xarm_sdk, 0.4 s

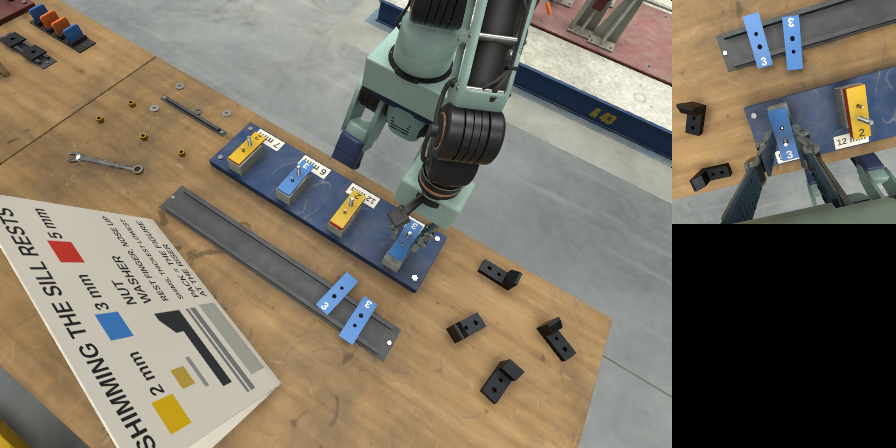R 405 183 89, 0 0 -100, 0 -100 0, 29. Base. Camera 752 194 689, -43 -20 -88, -55 83 8
arm.set_servo_cartesian([405.0, 182.9, 88.7, -180.0, 0.2, -0.1])
arm.set_gripper_position(179)
base.move(0.0, 0.0, 0.0)

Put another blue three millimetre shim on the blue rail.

arm.set_servo_cartesian([405.0, 183.0, 79.1, -180.0, 0.2, -0.1])
arm.set_gripper_position(149)
